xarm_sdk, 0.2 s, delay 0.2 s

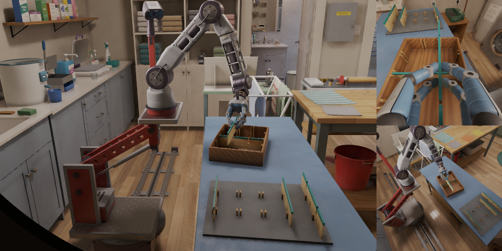R 638 -271 111, -18 -77 -61, -98 22 0, 0, tips 18 -6 146, 18 9 146, -18 9 146, -18 -6 146. Base. Camera 535 -1729 620, -8 94 -33, 100 7 -2
arm.set_servo_cartesian([638.4, -271.3, 110.7, 179.6, -52.4, -102.4])
arm.set_gripper_position(0)
arm.move_thumb(18.3, -6.2, 146.2)
arm.move_index(18.4, 9.3, 146.2)
arm.move_middle(-18.4, 9.1, 145.8)
arm.move_ring(-18.4, -6.4, 146.3)
base.move(0.0, 0.0, 0.0)

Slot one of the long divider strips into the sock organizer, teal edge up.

arm.set_servo_cartesian([639.3, -270.0, 100.8, 179.7, -52.4, -102.5])
arm.move_thumb(18.3, 6.1, 140.1)
arm.move_index(18.4, -10.1, 136.6)
arm.move_middle(-18.4, -9.2, 136.5)
arm.move_ring(-18.4, 12.7, 136.1)
